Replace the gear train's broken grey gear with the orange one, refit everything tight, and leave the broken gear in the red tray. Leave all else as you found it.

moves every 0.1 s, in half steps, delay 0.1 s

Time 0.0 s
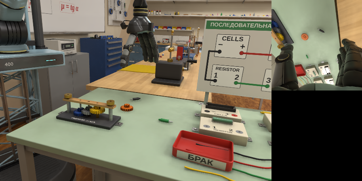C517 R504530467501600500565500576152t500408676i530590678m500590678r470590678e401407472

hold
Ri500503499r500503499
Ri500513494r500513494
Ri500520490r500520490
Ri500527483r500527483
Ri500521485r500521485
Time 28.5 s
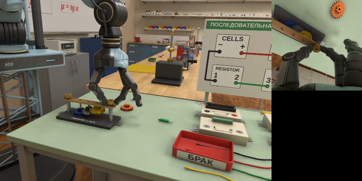C517 R480557414500600499597500524022t500476675i530595676m500521677r470594676e397417450

R500498500502404499500
R500498500500404500500
R500498500500404500500
R500498500500404500500
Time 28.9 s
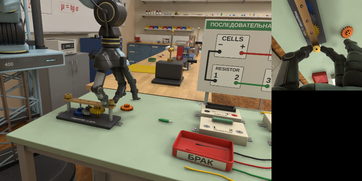C517 R480557414500600500558500582022t500475675i530595676m500521677r470594676e392419442

R500498500502404499500e472522456
R500498500502404499500
R500498500500404500500
R500498500500404500500
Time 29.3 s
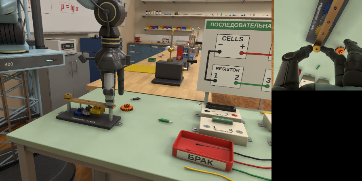C517 R480557414500600500489500599022t500476675i530595676m500521678r470594676e386424433

R500498500500404500500
R500498500500406500500
R500498500500408500500
R500498500502408499500e474532459
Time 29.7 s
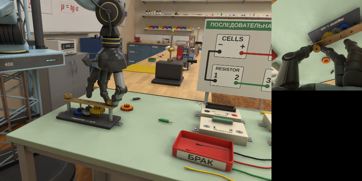C517 R480557414500600500427500568022t500476675i530595676m500521678r470594676e382429426

R502496499502414499500
R502498499500446500500
R500498500
hold
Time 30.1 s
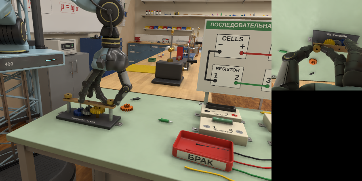C517 R480558414499600500403499525022t500476675i530595676m500522678r470594676e378435419

hold
Rt500504499m500493498
R500498500500504500500t500501500m500499500
R500498500500514500500t500499500m500501500
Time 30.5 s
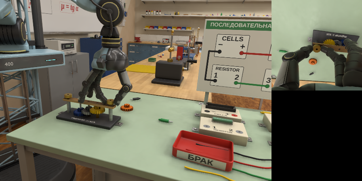C517 R480557414500600500403500526023t500476676i530595676m500522678r470594676e378435419

R500498500500526500500
R500498500500552500500t500499500m500500499
R500500500500578500500t500499500i500502499m500501500r500502499
R500500500500590500500t500496500m500503500
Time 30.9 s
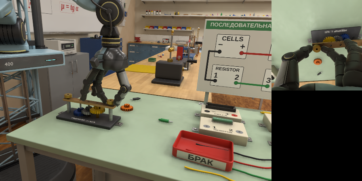C517 R480557414500600500415500552026t500474676i530595676m500524678r470594676e379432421

R500500500500592500500t500497500m500503500
R500500500498592501500i500510495r500510495e518476534
R498500501498594501500t500499500i500519489r500519490
R498500501500596500500t500499500i500519488r500517490
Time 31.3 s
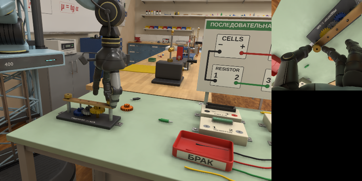C517 R480557414500600500468500595032t500472676i530602673m500527678r470601673e383427429

R500498500500596500500i500515489r500514490
R500498500498596501500i500511492r500511491
R500500500498596501500i500507494
R500500500500594500500i500504497
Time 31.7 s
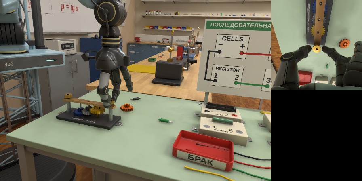C517 R480557414500600500538500592033t500471676i530622659m500527678r470620660e388422437

R500500500500594500500r500503498
R500500500498596501500i500501499
R498500501498596501500
R500500500500596500500
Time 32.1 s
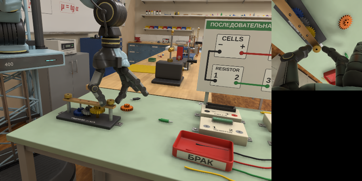C517 R480557414500600500590500544033t500471676i530624658m500527678r470624657e394418445

R500498500500596500500i500504497e520492530
R500500500498594501500
R500500500498594501500i500503497
R501500502500596500500
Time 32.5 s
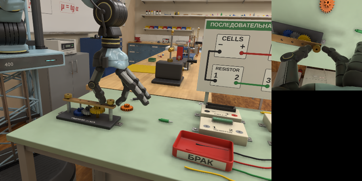C517 R480557414500600500597500475033t500471676i530625657m500527678r470624657e399416452

R500500500500596500500r500501500
R500500500498596501500
R500500500498598501500
R500500500498598501500
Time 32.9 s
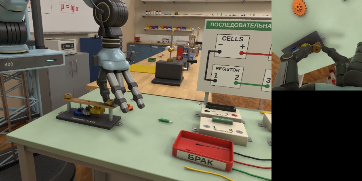C517 R480557414500600500556500417033t500471676i530625656m500527678r470625657e404415460

R500500500498598501500
R501500502500596500500
R500500503500596500500
R497500500498598501500
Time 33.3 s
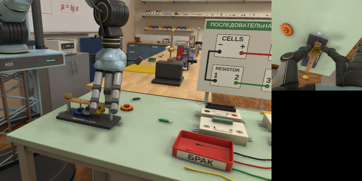C517 R480557414500600500486500401033t500471676i530625656m500527678r470624658e410415468

R500500500498600501500
R501500502498598501500e523504530
R500500500498596501500
R499500498498596501500
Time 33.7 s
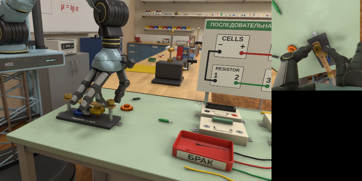C517 R480557414500600500423500437033t500471676i530625656m500527678r470624658e415416475

R500500500498596501500
R500500500498594501500
R500500500498594501500
R500500500498596501500
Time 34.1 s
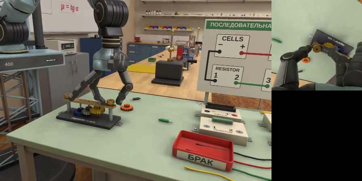C517 R480557414500600500400500503033t500471676i530625656m500527678r470624658e420417482

R500500500498596501500
R500500500500584500500
R502500499500548500500
hold
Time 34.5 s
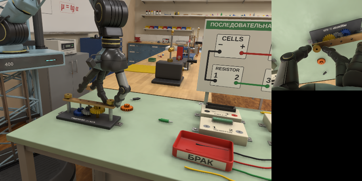C517 R480557414500600500422500563033t500471676i530625656m500527678r470624658e426420489

hold
R498500501500496500500t500501500m500499500
R498500501500496500500t500504500m500496500
R498500501500494500500t500505500m500495500
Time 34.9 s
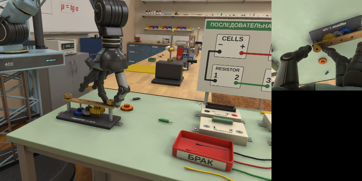C517 R480557414500600500423500563032t500471676i530625656m500527678r470624658e426421490

R500500500500494500500t500505500m500495500
R500500500500492500500t500505500m500495500
R500500500500482500500t500501500m500499500
R500500500500452500500t500504499i500497502m500494498r500499500
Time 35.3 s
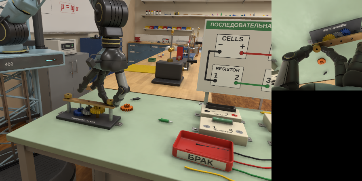C517 R480557414500600500419500559024t500475676i530625656m500523678r470624658e426420490

R499500498500420500500t500507497i500493506m500488496r500496503
R500500500502406499500t500510496i500493506m500485494r500493506
R500500500502404499500i500492506r500493505
R500498500502404499500t500510497i500492506m500485495r500494504
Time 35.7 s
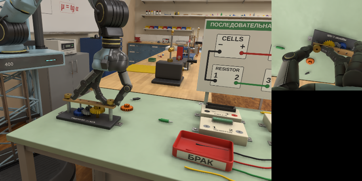C517 R480557414500600500400500505022t500476676i530619662m500522678r470615665e422418485

R500498500502404499500i500492506r500495503
R500500500502404499500i500492505r500492505
R500498500502404499500t500509497i500492505r500492505
R500498500502404499500i500492505r500492505
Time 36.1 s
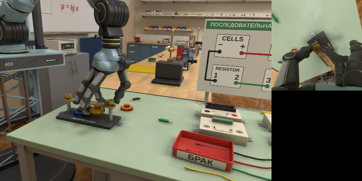C517 R480557414500600500422500438022t500477676i530608669m500522678r470607670e417416477

R500500500502404499500i500492505r500494503e470492460
R500498500502402499500i500491504
R500498500502404499500
R500500500502404499500i500495502r500497501
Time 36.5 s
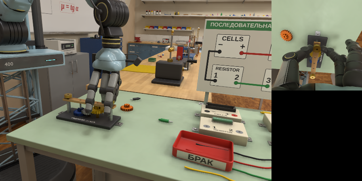C517 R480557414499600500483500401022t500477676i530598675m500522678r470600674e411415470

R500500500502404499500
R500498500502404499500r500496502
R501498502502404499500
R501500502502404499500
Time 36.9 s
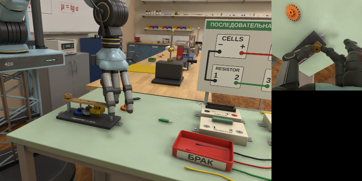C517 R480557414500600499552499414022t500477676i530595676m500522678r470596676e406414463

R501498502503404500500
R500498500503404500500
R500498500502404499500
R501498502502404499500
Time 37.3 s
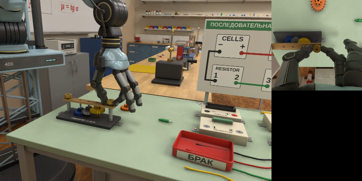C517 R480557414500600500595500470022t500476676i530595676m500522678r470595677e401415455

R501498502500404500500
R501498502500402500500
R500498503502402499500e472514456
R500498500503404500500
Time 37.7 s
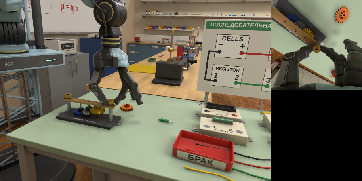C517 R480557414500600499591500541022t500476676i530595676m500521678r470595677e396417448

R500498500500404500500
R498498501500404500500
R498496501502404499500
R500498500502404499500
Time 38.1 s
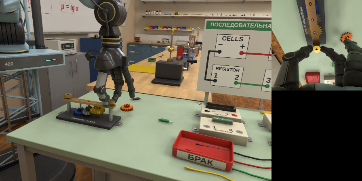C517 R480557414500600500542500591022t500476676i530595676m500521678r470595677e390420439

R500496500500404500500
R500496500500404500500
R500496500500404500500e472526459
R499496498502406499500
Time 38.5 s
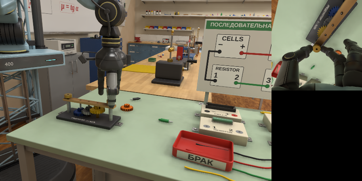C517 R480557414500600500471500596022t500476676i530595676m500521678r470595677e385425432

R499496498502408499500
R500494500500408500500
R500498500500408500500
R500500500500414500500
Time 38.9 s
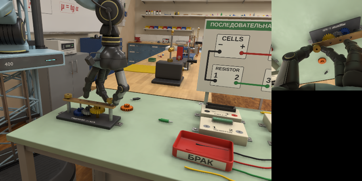C517 R480556414500600500417500555022t500476676i530595676m500521678r470595677e380431423

R498500501502446499500
hold
R500500500500498500500
hold
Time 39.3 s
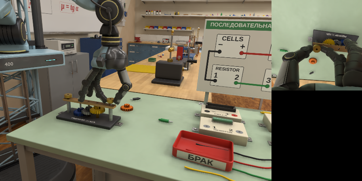C517 R480556414500600500403500525022t500476676i530595676m500521678r470595677e377434419

R500500500
hold
R500498500
R500494500
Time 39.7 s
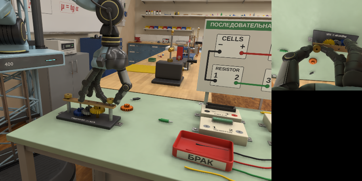C517 R480557414500600500403500525022t500476676i530595676m500521678r470595677e377434419

R500492500
R500490500
R500490500
hold
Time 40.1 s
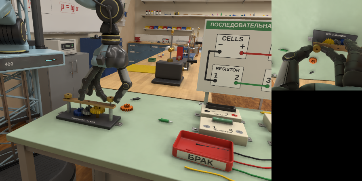C517 R480555414500600500403500525022t500476676i530595676m500521678r470595677e377434420

hold
hold
R498486501500510500500
R498472504500524500500
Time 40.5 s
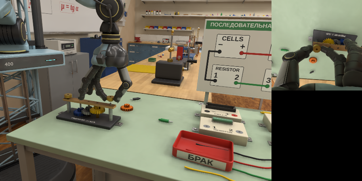C517 R480554414500600500403500526022t500476676i530595676m500521678r470595677e377433420

R493458510500542500500
R485452516500560500500
R473454528500576500500e483440550
R461462542498584501500e482436559
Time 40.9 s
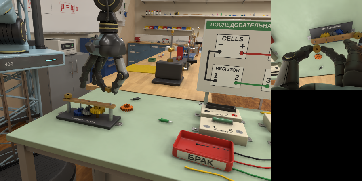C517 R478545417501600500419500559022t500476676i530595676m500521678r470595677e375426426

R454478549500586503500e485434566
R452490553501588502500
R451502554500588500500
R450508553500590500500
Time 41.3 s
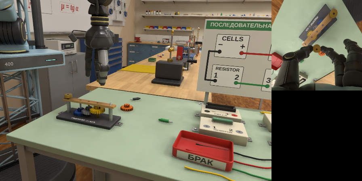C517 R468542427500600500472500596022t500476676i530595676m500521678r470595677e372412440

R451514554501590502500
R453522550501590502500
R454530549501588502500
R460540543501586502500
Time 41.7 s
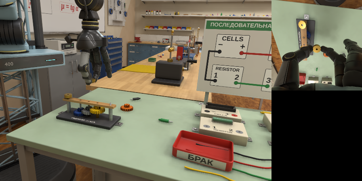C517 R458546438501600500537500593022t500476676i530595676m500521678r470595677e372402455

R465546536501584502500
R473554530500582500500
R476560525498582501500
R482564519498584501500
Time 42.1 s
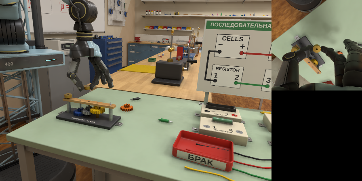C517 R451556446500600500585500553022t500476676i530595676m500521678r470595677e377399463

R488568514500584500500
R492564509500574500500
R495554504500548500500
R498540501500522500500
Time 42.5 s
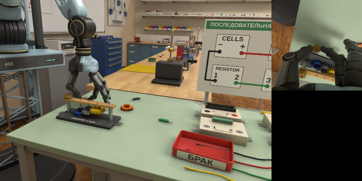C517 R449570448500600500600500499022t500476676i530595676m500521678r470595677e389403465

R498522501
R500510500
R500504500
R500502500500500500500
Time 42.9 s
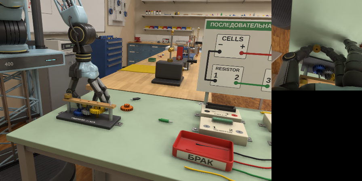C517 R449575448500600500600500493022t500476676i530595676m500521678r470595677e393406464

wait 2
Rt500506498m500490497
R500500500t500501499m500498499
R500498500t500499500m500501500
R500496500
R500486500t500499500m500501500
R500474500
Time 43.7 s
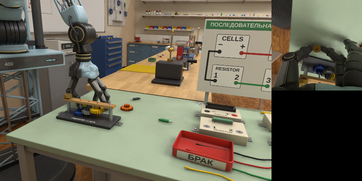C517 R449574448500600500600500493025t500475676i530595676m500523678r470595677e393406464

R499452498t500496500m500503500
R498436497500504500500t500495500i500512494m500505500r500512493
R498438494500522500500t500496500i500520489m500504500r500517491
R497450492500546500500t500498500i500520488r500523486
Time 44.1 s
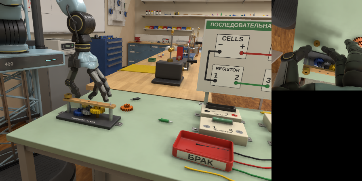C517 R449563448500600500600500490033t500471676i530601673m500527678r470601673e387401468

R496462491500574503500i500516489r500516489
R494468489500592503500i500511491r500509492e492486533
R494474489500600500500i500507494r500505496
R493478488500602500500i500504496r500505496
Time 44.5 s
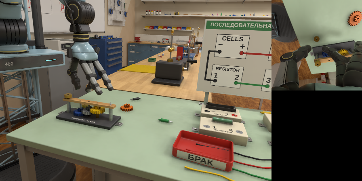C517 R448555446500600500578500438035t500470676i530621660m500528678r470618663e383396476

R492478486498600501500r500503497
R494480485498598501500r500505496
R492482483498598501500
R491484482498598501500i500501500
